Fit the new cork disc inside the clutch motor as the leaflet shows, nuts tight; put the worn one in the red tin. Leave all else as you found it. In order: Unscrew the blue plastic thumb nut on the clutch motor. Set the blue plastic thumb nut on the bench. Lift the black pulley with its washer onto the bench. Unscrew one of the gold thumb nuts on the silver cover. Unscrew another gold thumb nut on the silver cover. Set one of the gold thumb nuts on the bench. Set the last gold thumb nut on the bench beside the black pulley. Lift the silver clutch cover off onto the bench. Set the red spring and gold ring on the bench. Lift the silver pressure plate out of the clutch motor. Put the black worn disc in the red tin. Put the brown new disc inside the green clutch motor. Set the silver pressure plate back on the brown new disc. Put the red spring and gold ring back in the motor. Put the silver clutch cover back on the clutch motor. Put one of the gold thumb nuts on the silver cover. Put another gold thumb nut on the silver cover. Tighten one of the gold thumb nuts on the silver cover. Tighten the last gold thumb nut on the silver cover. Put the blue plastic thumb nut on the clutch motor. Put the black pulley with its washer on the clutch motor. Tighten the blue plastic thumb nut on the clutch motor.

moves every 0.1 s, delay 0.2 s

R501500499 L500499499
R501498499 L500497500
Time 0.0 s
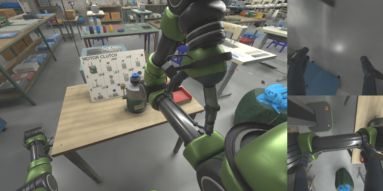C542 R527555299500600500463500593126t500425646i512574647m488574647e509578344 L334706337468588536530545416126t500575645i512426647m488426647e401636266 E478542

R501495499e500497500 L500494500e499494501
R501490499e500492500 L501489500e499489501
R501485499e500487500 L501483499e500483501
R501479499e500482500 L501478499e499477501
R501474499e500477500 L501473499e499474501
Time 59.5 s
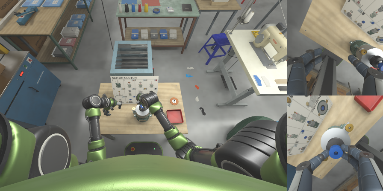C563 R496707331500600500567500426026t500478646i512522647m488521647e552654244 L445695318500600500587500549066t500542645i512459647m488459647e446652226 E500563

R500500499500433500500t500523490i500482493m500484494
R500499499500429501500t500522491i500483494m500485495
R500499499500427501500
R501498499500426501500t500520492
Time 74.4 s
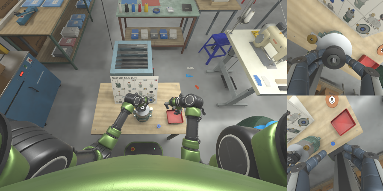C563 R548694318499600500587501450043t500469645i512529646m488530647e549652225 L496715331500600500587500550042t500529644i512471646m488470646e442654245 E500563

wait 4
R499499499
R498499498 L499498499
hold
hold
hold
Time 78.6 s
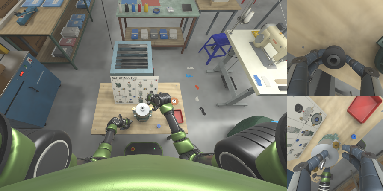C563 R514708332500600500569500428034t500474645i512525646m488525647e555653237 L459765306499600500587500550042t500529644i512471646m488470646e442653232 E500563

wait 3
L501499500
hold
Lt500481495
hold
hold
L500500499500501500500t500490498i500509498m500510498
Lt500499500i500500501m500500501
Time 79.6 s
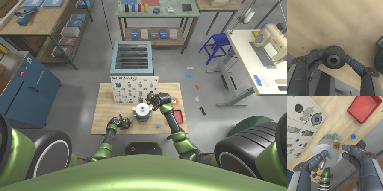C563 R514708332500600500569500428034t500474645i512525646m488525647e555653237 L459765307499600500587500550042t500529644i512471646m488470646e442653232 E500563

L500499499t500501500i500498500m500498500
L500499499500501500500t500502500i500497500m500497500
Lt500503499i500497499m500497499
L500499499t500508500i500493500m500493500
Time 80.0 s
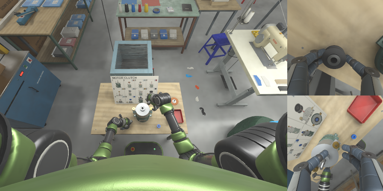C563 R514708332500600500569500428034t500474645i512525646m488525647e555653237 L459765307499600500587500549046t500531645i512468647m488468647e442653233 E500563

Lt500510500i500490500m500491500
Lt500507501i500493500m500493500
Li500497500m500497500
L500497499
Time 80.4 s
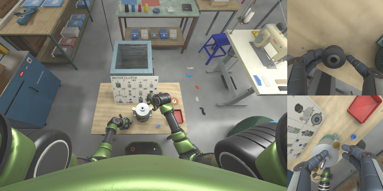C563 R514708332500600500569500428034t500474645i512525646m488525647e555653237 L459765307500600500587500549062t500540645i512461646m488460647e442653233 E500563

L500486499500504500500
L500472499500510500500t500496500i500504500m500504500
R500499499 L500455499500516500500t500488500i500512500m500512500
L500443498500519500500t500488500i500512500m500512500
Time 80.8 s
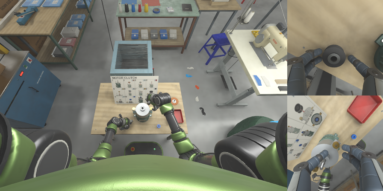C563 R514708332500600500569500428034t500474645i512525646m488525647e555653237 L459763306500600500588500547065t500542645i512459646m488459647e442653232 E500563

L500434499500521500500t500489500i500512500m500512500
L500431498500521500500t500495499i500504499m500504499
L501429499500522500500t500497500i500502500m500503500
L502430501499522500500t500495499i500504499m500504499
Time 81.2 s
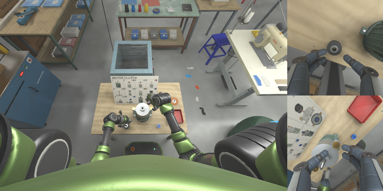C563 R514708332500600500569500428034t500474645i512525646m488525647e555653238 L459744307500600501596500527040t500529645i512472647m488472647e442651225 E500563

L507433508499522500500t500488497i500509498m500510498
L513439516499523500500t500498500i500501500m500502500
L523449528499523500500t500503501i500499501m500499501
L531459538499523500500t500506502
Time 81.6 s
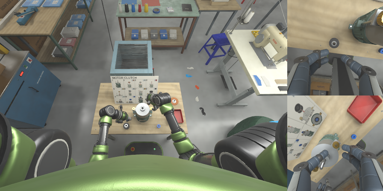C563 R514708332500600500569500428034t500474645i512525646m488525647e555653238 L460722308500600501600500502026t500520644i512478645m488478645e442651222 E500563

L537469546499522500500
L539477549500521500500
L532488540500518500500
L523496528500514499500
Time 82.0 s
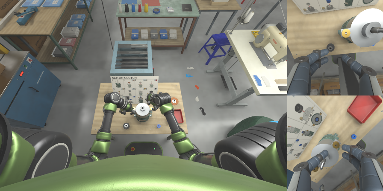C563 R514708332500600500569500428034t500474645i512525646m488525647e555653238 L470708320499600500597501476033t500526645i512475646m488476646e441653236 E500563

L513502515500509499500
L508502508500506499500
L504502503
hold
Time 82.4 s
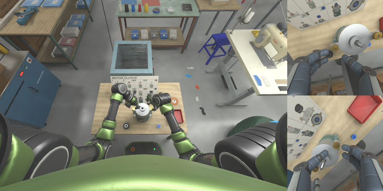C563 R514708331500600500569500428034t500474645i512525646m488525647e555653237 L478707329500600500592500461033t500526645i512475646m488476647e444653251 E500563

hold
L500500500
hold
hold
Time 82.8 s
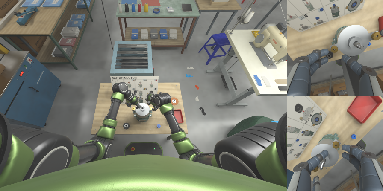C563 R514708331500600500569500428034t500474645i512525646m488525647e555653237 L479707331500600500591500459033t500526645i512475646m488476647e444653253 E500563

L500499499
hold
R500504499500502500500t500502500i500499500m500497499 L500502499500504500500t500498500i500501500m500501500
R500512499500505500500t500506498i500496499m500494498 L500506499500511500500t500494498i500504499m500504499
R501519499500507500500t500502500i500499500m500497499 L500511499500518500500t500498500i500501500m500502500
R501523499500507500500t500506499i500495499m500495499 L500514499500521500500t500494498i500504499m500505499
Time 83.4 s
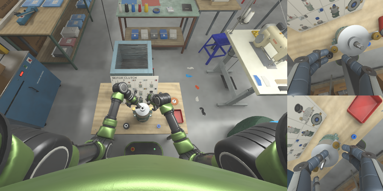C563 R514708332500600500569500427032t500475645i512525646m488523647e555653237 L478708331500600500591500458032t500525645i512476646m488476646e444653254 E500563

R501523498500505500500t500498501i500500501m500502501 L500514499500521500500t500502501i500500501m500499501
R500521498t500498501 L500515499501520500500
R500516499t500503501i500497501m500497501 L500516499501516500500
R500511499t500504500i500495500 L500519499m500499500
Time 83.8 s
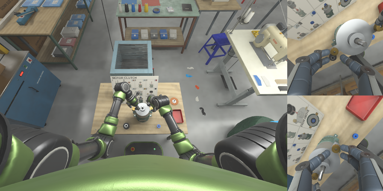C563 R514716331500600500563500422026t500478645i512522646m488521646e555653237 L478712331500600500579500438026t500522645i512478646m488479646e445653257 E500563

Rt500505500i500494500m500495500 L499517499t500495500i500505500m500506500
Rt500505500i500494500m500494500 L499512499t500495500
Rt500505500i500495500m500499500 Lt500495500i500506500
Rt500499500i500494500 L500502499t500495500i500506500m500506500
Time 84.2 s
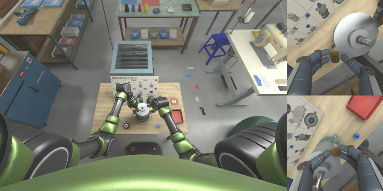C563 R514719331500600500563500422019t500481645i512517647m488518647e555653237 L478718331500600501571500430025t500521645i512479647m488480647e446652259 E500563

R500500499500490500500t500505498i500496498m500495498 L500500499500489501500t500501500i500506500m500506500
R500500499500470500500t500513495i500491496m500488496 L500500499500470500500t500501500i500503500m500501500
R499500499500451500500t500517493i500489495m500486495 L500500499500451500500t500491497i500506498m500507497
R499500498500438500500 L501500499500438499500t500482493i500510495m500513494
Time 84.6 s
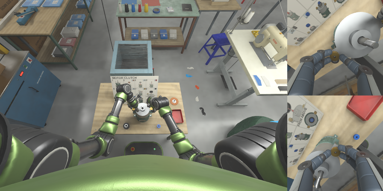C563 R514720331500600500567500426017t500482646i512515647m488517647e555653237 L478719331499600501575501434018t500519646i512485647m488484648e446652259 E500563

R499499498500431500500t500518492i500488495m500486495 L501500499500431500500t500478490i500515493m500518492
R500499498500428501500t500519491i500487494m500484494 L500499500501428500500
R500499498500428501500t500521490i500486494m500483493 L500499500501428499500i500515494
R501499498499431501500 L500498500502430499500
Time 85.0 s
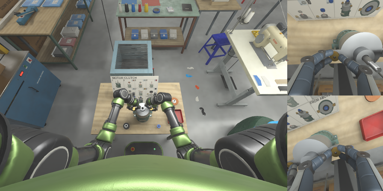C563 R514720331501600500599499485014t500483645i512514646m488516647e553654244 L478720331499600499600501497013t500516644i512487646m488485646e443653249 E500563

R501499498499436500500t500517493i500489496m500487495 L500498500502436499500t500484493i500512495m500513495
R501499498499454500500t500506498i500496499m500495499 L500498500502454499500t500494498i500504498m500505498
R501499499499477500500t500499500i500501500m500501500 L501499499502478499500t500501500i500499500m500499500
R501499499500510500500t500498500i500502500m500502500 L501498499501510500500t500502500i500498500m500498500
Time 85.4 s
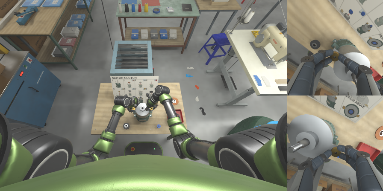C563 R514720331500600500581500558014t500484645i512514646m488516646e549653256 L478720331499600499574501568013t500516644i512487646m488485646e441653238 E500563

R501499499500538499500t500497500i500503500m500503500 L501498498500537501500t500503500i500497500m500498500
R501498499500557499500t500497500i500504500m500504500 L501498499500557501500t500504500i500497500m500497500
R500498500500567500500t500495500i500506500m500505500 L501498499500567500500t500506500i500493500m500494500
R500498500501570501500i500505500 L501498499500571499500t500506500m500495500
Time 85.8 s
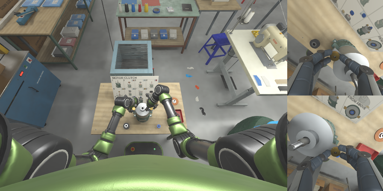C563 R514719331501600500587499549021t500480645i512517646m488519647e549652257 L478719331499600500581501559020t500520645i512484646m488482647e440653237 E500563

R499499500501572501500m500502500 L501498499500572499500t500502501
R500499500501570501500i500502500 L500498499499570499500
R500499500501567500500 L500499499499567499500
R499499500502555501500t500504500i500495500m500494500 L500499499499556500500t500495500i500504500m500505500
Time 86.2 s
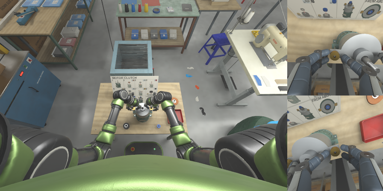C563 R514719331501600499596499471029t500476645i512522646m488523647e552654245 L478719331499600501598501483031t500525645i512478646m488477647e443654248 E500563

R498500500502534501500i500495500 L500500499499535500500t500494500
Rt500504500i500495500m500494500 L501501499t500494500i500504500m500505500
Rt500504500i500495500m500494500 Lt500495500i500505500m500505500
R500500499500492500500t500504500i500495500m500499499 L500500499500491500500t500494500m500505500
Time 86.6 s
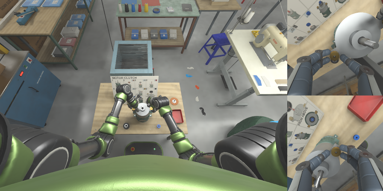C563 R514719331500600500565500424023t500479645i512519647m488519647e555653237 L478719331500600501573501431022t500520646i512481646m488481647e446652258 E500563

R500500498500473499500t500504500i500495500 L499500500500472500500t500499500i500505500m500501500
R500500499500454499500t500501500i500499500m500497499 L500500500500454500500i500505500m500500499
R500500498500439500500t500507497i500494498m500491498 L500500500500440500500t500493497i500503499m500505498
R499500498500432501500t500512495i500491496m500488497 L500500499501432500500t500484493i500507497m500512496
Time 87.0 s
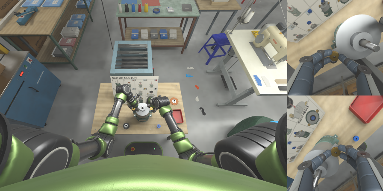C563 R514719331501600500575499433018t500482646i512515647m488518647e554653238 L478719331500600500582500443017t500517646i512485647m488483647e445653258 E500563

R499500498500428501500t500515494i500490496m500489496 L500500499501428500500t500477490i500512495m500517494
R499499498500428501500t500516494i500490496m500488496 L500499499501428499500t500477489i500513494
R500499498499430501500t500515494i500491496m500489496 L499499499502431499500m500516494
R500499498499435500500i500490496m500488496 L499499499502435499500
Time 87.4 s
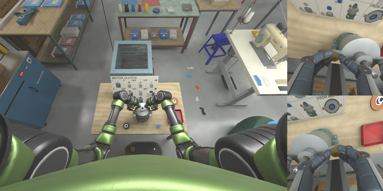C563 R514720331501600500600499504015t500482645i512514646m488515646e552654246 L478720331498600499599502516013t500515645i512486646m488485646e443654246 E500563

R500499498499452500500t500517493i500489496m500486495 L500499499502452499500t500479490
R501499498499472500500t500519491i500488495m500485494 L500499499502472499500
R501499498 L500499499501489500500
Rt500515494i500491496m500488495
